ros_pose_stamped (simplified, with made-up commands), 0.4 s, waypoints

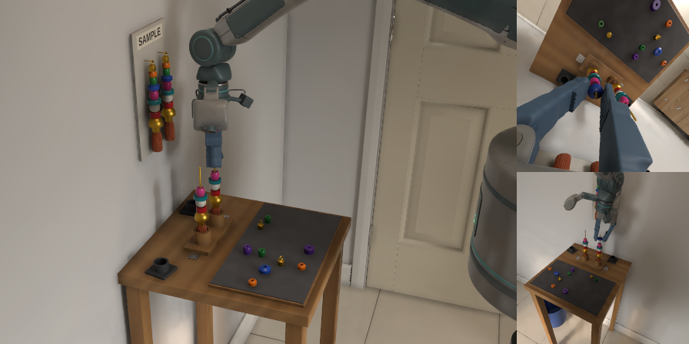R 714 130 977, -7 12 -99, -54 83 14, 23. Base. Camera -44 1178 1609, 47 -76 -45, -85 -53 1
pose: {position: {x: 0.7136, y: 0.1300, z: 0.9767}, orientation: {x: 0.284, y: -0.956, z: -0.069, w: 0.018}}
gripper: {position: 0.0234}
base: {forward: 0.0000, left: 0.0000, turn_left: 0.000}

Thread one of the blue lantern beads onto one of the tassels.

pose: {position: {x: 0.7137, y: 0.1302, z: 0.9609}, orientation: {x: 0.284, y: -0.956, z: -0.068, w: 0.017}}
gripper: {position: 0.0181}
base: {forward: -0.0001, left: 0.0000, turn_left: 0.000}
